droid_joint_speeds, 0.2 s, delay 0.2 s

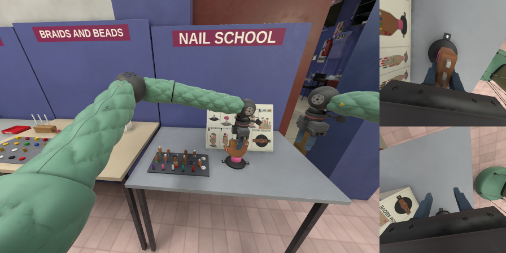R joints 107 48 -101 98 -79 90 -56, 811 -265 181, 0 0 -100, -97 -25 0, 53. L joints 109 24 -110 94 106 -77 -9, 800 4 113, 0 0 -100, -96 -27 0, 28. Torso joints 488. Camera 145 31 522, 84 32 -44, 35 -94 0

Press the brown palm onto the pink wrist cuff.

[0.00, 0.00, 0.00, -0.01, 0.00, 0.00, 0.00, 0.52, 0.00, 0.00, 0.00, 0.00, 0.00, 0.00, 0.00, 0.62, 0.000]
